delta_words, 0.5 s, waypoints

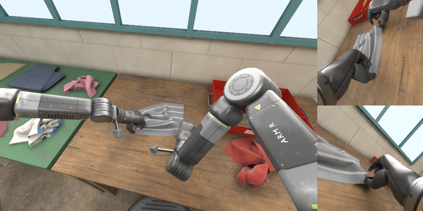R 121 543 334, 21 77 60, 26 -63 73, 14, tips 15 26 124, 16 67 126, 6 44 74, -10 40 66, -21 39 59. L -102 548 331, 0 100 0, -85 0 -52, 15, tips 15 -26 125, 15 -67 125, 6 -44 74, -10 -40 66, -21 -39 59. Base. Head 4 46. Camera 1378, 0 75 66, 100 0 0

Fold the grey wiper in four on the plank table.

R left 2 up 8 away 6 tipaway 2 tipright 1 open 1t500500500i500500500m500500500r500500500l500500499 L right 2 up 1 away 1 tipaway 0 open 2t500501500i500498500m500500500r500500501l500500500 B500500500 E500500
